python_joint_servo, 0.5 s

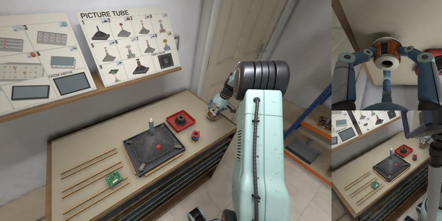R joints 49 38 80 24 48 -122, 425 -439 74, 23 0 -97, 49 86 12, 47, tips 0 -31 146, 28 16 146, -28 16 146. Torso joints 207. Base. Camera 47 165 662, 63 -40 -67, -54 -84 0
arm.servo_j([0.850, 0.669, 1.397, 0.413, 0.841, -2.133])
arm.gripper.move(0.047)
arm.move_thumb(0.000, -0.031, 0.146)
arm.move_index(0.028, 0.016, 0.146)
arm.move_middle(-0.028, 0.016, 0.146)
torso.move(0.207)
base.move(0.000, 0.000, 0.000)

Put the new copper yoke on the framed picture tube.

arm.servo_j([0.874, 0.521, 1.274, 0.350, 1.102, -2.037])
arm.gripper.move(0.033)
arm.move_thumb(0.000, -0.015, 0.140)
arm.move_index(0.008, 0.004, 0.137)
arm.move_middle(-0.007, 0.004, 0.138)
